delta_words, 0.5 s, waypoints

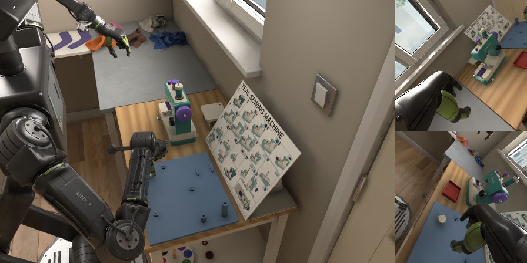R -161 829 809, 11 99 1, -5 0 100, 34, tips 15 12 125, 15 79 126, 6 43 75, -10 40 66, -21 39 60. L -340 674 1331, 17 99 -2, -98 17 13, 29, tips 15 -16 124, 15 -77 125, 6 -43 74, -10 -40 66, -21 -39 60. Base. Camera 930, -1 64 77, 100 1 0

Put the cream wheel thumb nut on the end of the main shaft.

R left 39 down 49 away 24 tipnear 1 tipleft 6 close 4t500504500i500499500m500500500r500500501l500501500 L right 0t500501500i500500500m500500500l500500500
